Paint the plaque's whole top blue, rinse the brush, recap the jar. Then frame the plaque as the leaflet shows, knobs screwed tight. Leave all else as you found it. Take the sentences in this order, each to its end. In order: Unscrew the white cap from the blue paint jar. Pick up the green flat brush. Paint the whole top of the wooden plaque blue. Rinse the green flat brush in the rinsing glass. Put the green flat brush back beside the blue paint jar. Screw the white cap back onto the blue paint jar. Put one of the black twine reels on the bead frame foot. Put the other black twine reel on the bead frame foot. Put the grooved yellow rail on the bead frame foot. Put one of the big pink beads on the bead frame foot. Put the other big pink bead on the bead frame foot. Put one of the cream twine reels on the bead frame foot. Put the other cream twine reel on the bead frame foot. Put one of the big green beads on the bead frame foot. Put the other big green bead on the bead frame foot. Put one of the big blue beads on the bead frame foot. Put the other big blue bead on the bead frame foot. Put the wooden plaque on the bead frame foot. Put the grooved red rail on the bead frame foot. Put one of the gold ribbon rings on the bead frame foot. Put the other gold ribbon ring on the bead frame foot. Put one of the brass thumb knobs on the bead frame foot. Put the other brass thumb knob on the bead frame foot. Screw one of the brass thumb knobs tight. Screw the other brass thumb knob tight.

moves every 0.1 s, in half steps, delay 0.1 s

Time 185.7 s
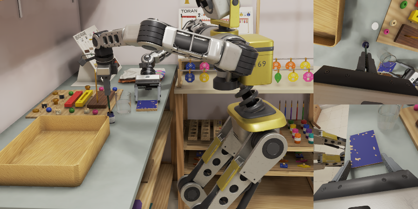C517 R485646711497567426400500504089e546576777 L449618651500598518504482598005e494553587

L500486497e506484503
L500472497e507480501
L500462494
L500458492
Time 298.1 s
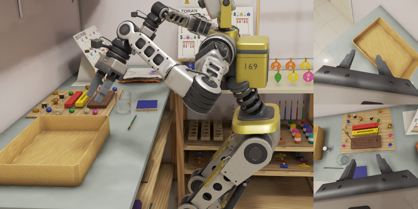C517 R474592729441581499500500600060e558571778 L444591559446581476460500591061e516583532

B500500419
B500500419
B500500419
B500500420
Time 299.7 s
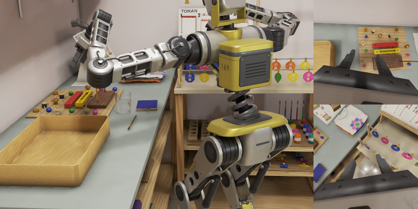C517 R561592773459581542572501569060e652571749 L418591678446581522538500592061e448584604

B500500490
R497500500501498499500 L500500497
hold
R500500500500500500500
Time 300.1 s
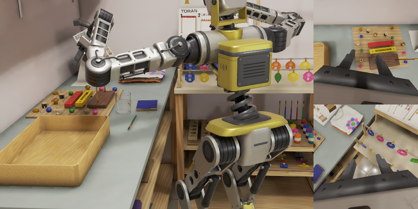C517 R563592773460581543573500568060e653571748 L418591681446581524541500591061e448584606

hold
hold
hold
L491510513500504500497
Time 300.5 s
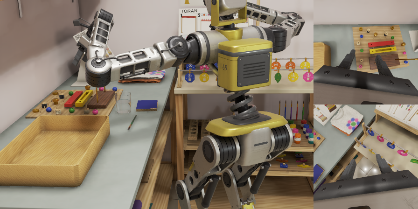C517 R563592773460581543574500568060e653571748 L418591681446581524541500591061e448584606

L480522530501506501495
L468536549503510503500
L460546564503516503497
L454554572502518504500
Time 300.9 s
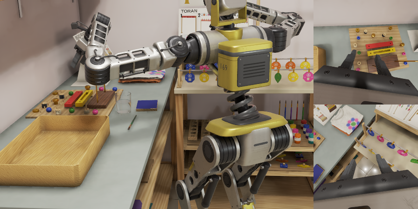C517 R563592773460581543574500568060e653571748 L413597689447580528546499589053e446581608

L452556578503518506497
L452556578504518504500
L450554577504518504497
L450554577504518504500
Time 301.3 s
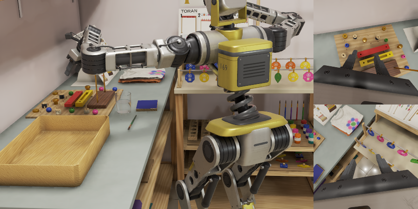C517 R563592773460581543574500568060e653571748 L402610706449578536557499582047e443573617

L452556578504518504497
L452556578503518506500e486490574
L452556578503518506497e490494581
L454556575504518504500
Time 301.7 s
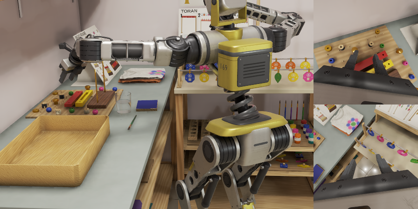C517 R563592773460581543574500568060e653571748 L391623724452576544568500573041e440569634

L456546571504518504500
L467538556503514503500
L477526539503508503500
L488512519
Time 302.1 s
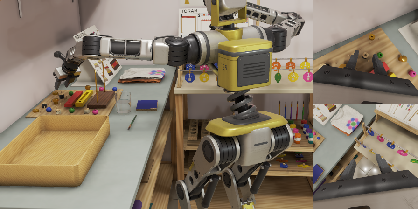C517 R563592773460581543574500568060e653571748 L383633737456574551576500565041e440572649

L497502506501502501500
hold
hold
L500510500
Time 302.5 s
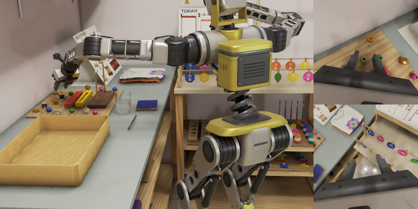C517 R563592773460581543574500568060e653571748 L382633739456573552577500564041e440572650

L499522499
L500532497
L501536499
L501534499
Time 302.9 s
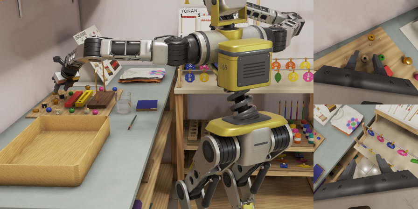C517 R563592773460581543574500568060e653571748 L382639738456573552577500564041e440574651

L500526500
L500514500
hold
hold
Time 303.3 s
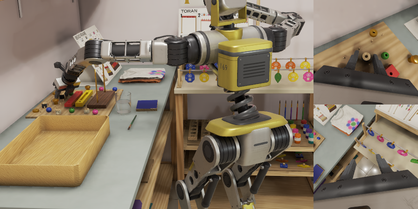C517 R563592773460581543574500568060e653571748 L382643738456573552577500564041e440576652

L500500500500500500460
hold
hold
hold
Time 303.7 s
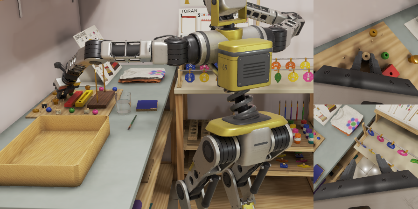C517 R563592773460581543574500568060e653571748 L382643738456573552577500564021e440576652

hold
hold
L500484500
L503464500
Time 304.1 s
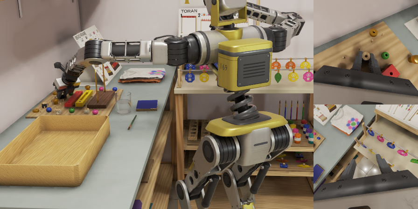C517 R563592773460581543574500568060e653571748 L382643738456573552577500564020e440575652

L514444502
L528430505500502500500
L546424510
L558426511500504500500e501464476
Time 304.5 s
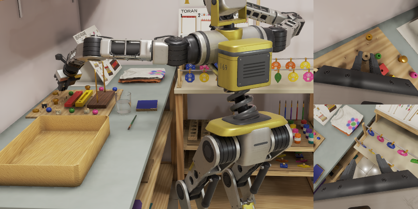C517 R563592773460581543574500568060e653571748 L388628739456573553577500563020e440570646

L563428512e502468477
L564428511499504499500
L564430511499504499500
L565430512500504500500
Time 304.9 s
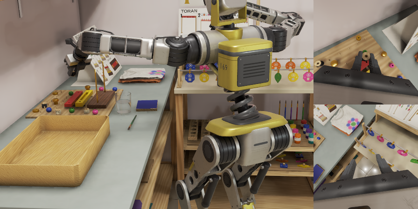C517 R563592773460581543574500568060e653571748 L401613741458573554579500561020e440564642

L571438515500504500500
L578450516500504497500
L583466517499504499500e505480510
L580480514500504500500e506478514
